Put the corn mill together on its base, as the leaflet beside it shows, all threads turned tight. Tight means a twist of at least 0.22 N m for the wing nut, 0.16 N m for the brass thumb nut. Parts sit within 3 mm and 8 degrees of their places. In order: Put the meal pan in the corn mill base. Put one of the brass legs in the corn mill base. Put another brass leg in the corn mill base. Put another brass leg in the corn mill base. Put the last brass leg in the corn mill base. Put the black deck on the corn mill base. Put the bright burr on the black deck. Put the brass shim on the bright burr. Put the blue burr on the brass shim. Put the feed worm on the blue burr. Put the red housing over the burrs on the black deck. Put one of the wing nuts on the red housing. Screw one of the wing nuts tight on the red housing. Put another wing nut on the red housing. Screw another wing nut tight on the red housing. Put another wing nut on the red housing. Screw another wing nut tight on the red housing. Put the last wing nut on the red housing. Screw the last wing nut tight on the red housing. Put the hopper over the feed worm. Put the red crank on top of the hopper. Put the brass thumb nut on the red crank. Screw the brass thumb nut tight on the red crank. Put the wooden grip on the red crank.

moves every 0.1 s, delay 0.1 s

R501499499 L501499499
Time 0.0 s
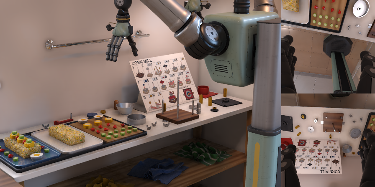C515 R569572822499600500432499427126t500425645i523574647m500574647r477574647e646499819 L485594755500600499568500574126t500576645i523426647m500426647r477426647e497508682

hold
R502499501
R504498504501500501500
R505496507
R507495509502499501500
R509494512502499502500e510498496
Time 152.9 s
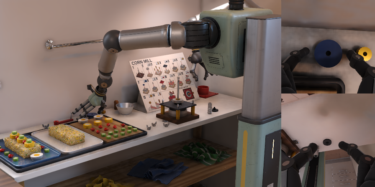C515 R588649889513597478585500553042t500469645i523602629m500529647r477600632e641546880 L440686832466586539577501564074t500546645i523398629m500455646r477397629e477576745

L501500498t500498500m500502500
L501499498t500495500m500505500
hold
Lt500495500m500505500
L500499499t500495500m500505500
Lt500495500m500505500
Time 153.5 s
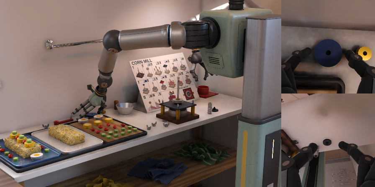C515 R588650889513597478585500553042t500469645i523602629m500529647r477600632e641546880 L440686832467586539577501564065t500543645i523398629m500460646r477397629e477576745

Lt500495500m500505500
Lt500495500m500505500
Lt500495500m500505500
Lt500495500m500505500
Lt500495500m500499500
Lt500497499m500505499r500501501
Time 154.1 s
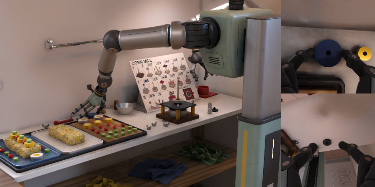C515 R588649889513597478585500553042t500469645i523602629m500529647r477600632e641546880 L440686832467586539577501564053t500537645i523398629m500466647r477397629e477576745

Lt500491498i500505504m500515497r500505504
Lt500486497i500506505m500524494r500506505
Lt500485497i500506505m500523494r500506505
Lt500483497i500506505m500524494r500506505
Li500506505r500506505
Li500507505r500507505
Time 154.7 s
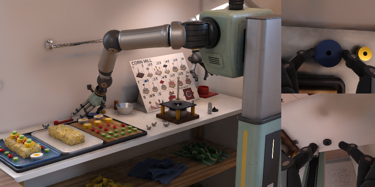C515 R588649889513597478585500553042t500469645i523602629m500529647r477600632e641546880 L440686832467586539577501564050t500536645i523404635m500468646r477404635e477576745

Li500507504r500507504
Li500504503r500507504
Li500505503r500507504
hold
L501498499i500502501m500524493r500507504
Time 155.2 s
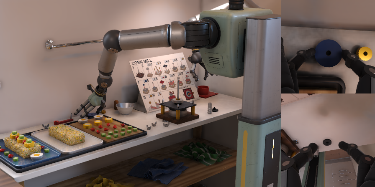C515 R588649889513597478585500553042t500469645i523602629m500529647r477600632e641546880 L440686832466586539577502564050t500535645i523412641m500468646r477409638e477576745

L501496499i500501501
L501492500i500502501r500507504
L501490500i500501500r500507504
Li500498499r500507504
L501496499i500501500r500506503
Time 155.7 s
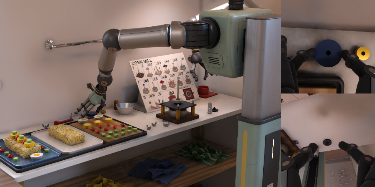C515 R588650889514597478585500553042t500469645i523602629m500529647r477600632e641546880 L440684832467586539577501564050t500535645i523417643m500468646r477416642e476575744

hold
Li500500499
L501496499i500502501
L506483498i500504502
R501499499 L512469498
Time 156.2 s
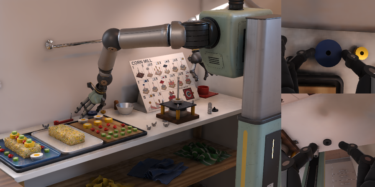C515 R588650889514597478585500553042t500469645i523602629m500529647r477600632e641546880 L441683832467586539577501564050t500535645i523417643m500468646r477422645e476572743

L524462498
L536462497500501500500
L541461496500502500500e498477493
L543462496e500477497
L543463496500501500500e501480499
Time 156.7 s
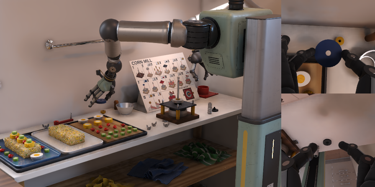C515 R588649889514597478585500553042t500469645i523602629m500529647r477600632e641546880 L455665831467586540578501563050t500535645i523421645m500468646r477422645e474562737

L544463496500502500500e502481501
L544465496e504480506
L545467496500501499500e505480508
L548469496500502499500
L549474496499502500500
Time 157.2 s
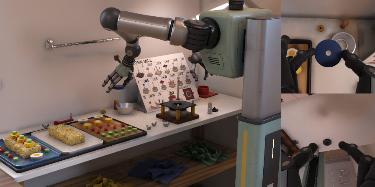C515 R588649889514597478585500553042t500469645i523602629m500529647r477600632e641546880 L478645829468585541579500561050t500535645i523421645m500468646r477422645e476551737

L551476496499502500500
L551479496
L553484495500502500500
L555487495e520482535
L556490495500501499500e528475539
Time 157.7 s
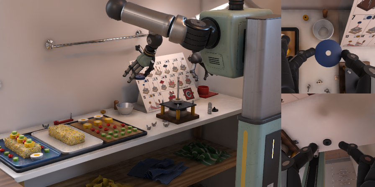C515 R588649889514597478585500553042t500469645i523602629m500529647r477600632e641546880 L506633828470585542582500558050t500535645i523421645m500468646r477422645e482541749

L555493495499501499500e536472541
L555497495499502500500e542473542
L554500495e546476540
L549501495e549478534
L543500495500501500500e546481527
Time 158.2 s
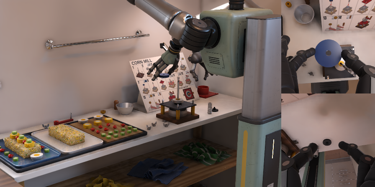C515 R588650889513597478585500553042t500469645i523602629m500529647r477600632e641546880 L539631826471586543583500556050t500535645i523421645m500468646r477422645e509524776

L531500496e532490518
L520500496e518497511
L510500497
L504499498
hold
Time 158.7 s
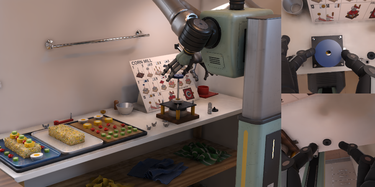C515 R588649889513597478585500553042t500469645i523602629m500529647r477600632e640546880 L552631825471586543584501555050t500535645i523421645m500468646r477422645e520521782

hold
L501499500
L501500502500500501500
L501502501
L500504499500500501500
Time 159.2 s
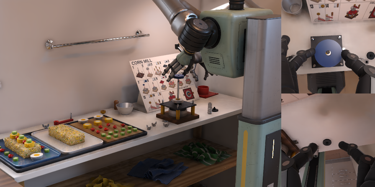C515 R588650889513597478585500553042t500469645i523602629m500529647r477600632e641546880 L552632825471586543584501555050t500535645i523421645m500468646r477422645e521521783

L500505498
L500505498
hold
hold
hold
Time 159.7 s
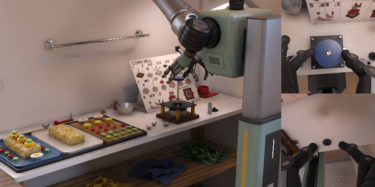C515 R588650889513597478585500553042t500469645i523602629m500529647r477600632e641546880 L552634826470585543584502555050t500535645i523421645m500468646r477422645e522523784

hold
L500499498
hold
hold
L500499498
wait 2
L500511498
L500524498
R500499499 L500531499
L500532499
